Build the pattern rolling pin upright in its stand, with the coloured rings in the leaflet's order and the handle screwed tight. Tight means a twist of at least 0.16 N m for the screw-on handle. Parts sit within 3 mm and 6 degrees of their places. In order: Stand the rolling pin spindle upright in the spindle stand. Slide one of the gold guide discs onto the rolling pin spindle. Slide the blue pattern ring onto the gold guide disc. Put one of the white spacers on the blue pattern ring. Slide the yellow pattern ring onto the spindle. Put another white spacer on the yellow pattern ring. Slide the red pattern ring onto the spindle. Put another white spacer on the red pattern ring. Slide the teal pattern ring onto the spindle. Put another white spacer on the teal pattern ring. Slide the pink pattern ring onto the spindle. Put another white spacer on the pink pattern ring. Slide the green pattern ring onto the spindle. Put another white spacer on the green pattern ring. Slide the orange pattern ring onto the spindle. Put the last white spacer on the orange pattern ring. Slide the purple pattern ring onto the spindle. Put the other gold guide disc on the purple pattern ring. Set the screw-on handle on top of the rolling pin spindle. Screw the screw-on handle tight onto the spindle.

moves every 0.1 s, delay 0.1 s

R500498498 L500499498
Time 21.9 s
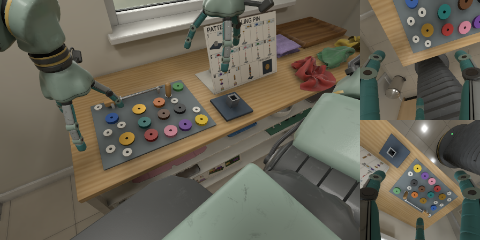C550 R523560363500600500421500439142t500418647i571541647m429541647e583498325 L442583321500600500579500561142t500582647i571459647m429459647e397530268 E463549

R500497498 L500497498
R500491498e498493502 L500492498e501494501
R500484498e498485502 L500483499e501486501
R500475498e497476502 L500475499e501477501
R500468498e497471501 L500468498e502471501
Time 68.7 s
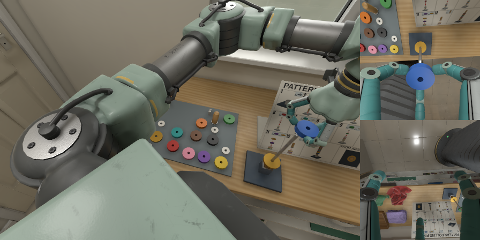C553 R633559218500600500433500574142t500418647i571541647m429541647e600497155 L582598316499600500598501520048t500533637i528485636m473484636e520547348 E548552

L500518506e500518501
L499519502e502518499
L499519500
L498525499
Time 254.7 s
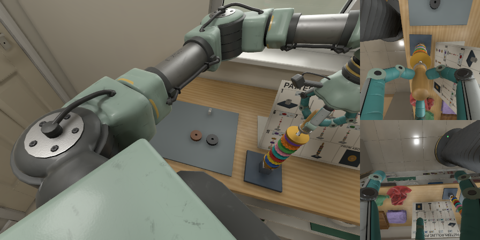C553 R633558218500600500433500574142t500418647i571541647m429541647e600497155 L583592317500600500477500597023t500520632i517491632m483491632e521550347 E548552

L497506501
L498506500
L498506500
L498506500
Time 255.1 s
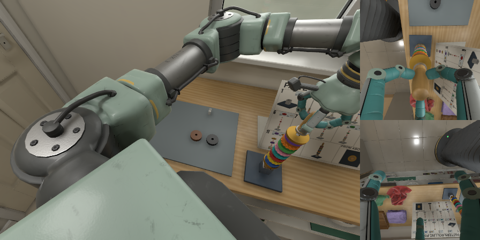C553 R633558218500600500433500574142t500418647i571541647m429541647e600497155 L583594317500600500477500597023t500520632i517491632m483491632e521552347 E548552

L498506500
L498507500
L498506500
L498505500
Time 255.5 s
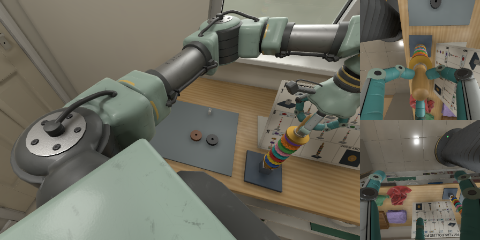C553 R633558218500600500433500574142t500418647i571541647m429541647e600497155 L583597317499600499477500597023t500520632i517491632m483491632e521554347 E548552

hold
L498498500
hold
hold
hold
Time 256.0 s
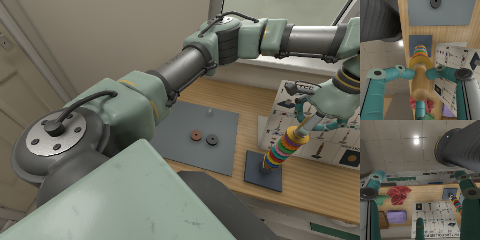C553 R633558218500600500433500574142t500418647i571541647m429541647e600497155 L583597317499600500477500597023t500520631i517491632m483491632e521554347 E548552

hold
hold
L498499500500522500500i492504495m507505495
L498499500500545499500i491504495
L498499500500563499500t500496498m508505495
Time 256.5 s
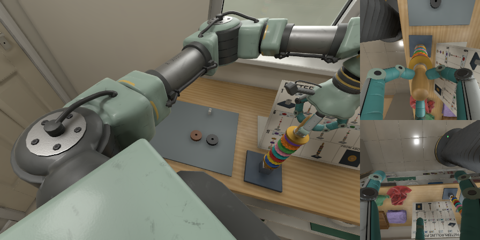C553 R633558218500600500433500574142t500418647i571541647m429541647e600497155 L583597317499600500481500598023t500520632i517490632m483491632e521553347 E548552

L498499500499569499500i492505495m508504495
L498499501499571500500
L498499501499571500500e499487500
L498499501499572500500
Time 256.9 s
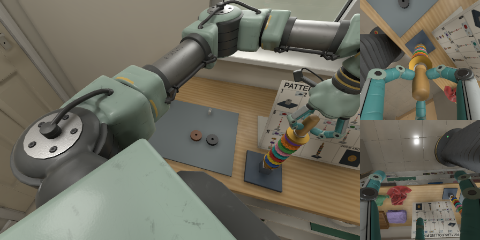C553 R633558218500600500433500574142t500418647i571541647m429541647e600497155 L583597317500600499561501579023t500521632i516490631m483492632e520546348 E548552

L498499500499572499500
L498499500499572499500
L498499500499571499500
L498499501500571499500
